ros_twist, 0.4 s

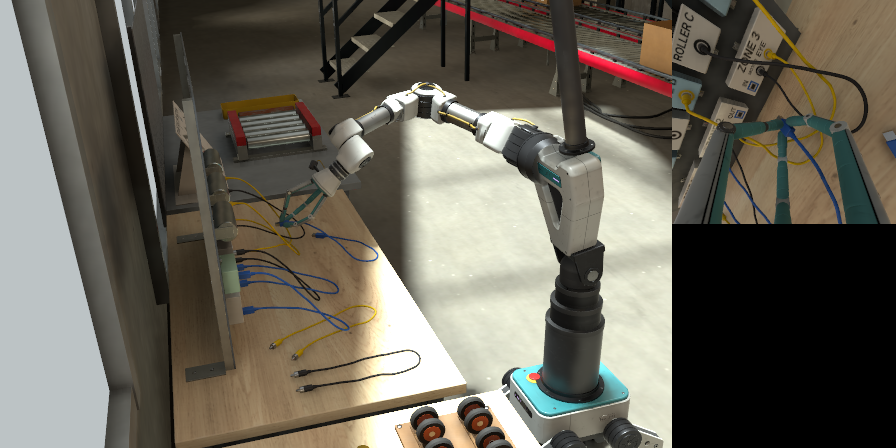R 766 -344 100, 79 -3 -62, -62 2 -79, 9, tips 0 -8 198, 11 4 199, -12 4 199. Base. Camera 1006 1560 986, -18 -88 -43, -97 23 -7

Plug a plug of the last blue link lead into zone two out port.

twist: {linear: {x: 0.156, y: -0.002, z: 0.000}, angular: {x: 0.00, y: -0.02, z: 0.04}}
gripper: {position: 0.000}
thumb: {thumb_x: 0.000, thumb_y: 0.000, thumb_z: 0.000}
index: {index_x: -0.003, index_y: 0.001, index_z: 0.000}
middle: {middle_x: 0.000, middle_y: 0.000, middle_z: 0.000}
cmd_vel: {linear: {x: 0.000, y: 0.000}, angular: {z: 0.000}}
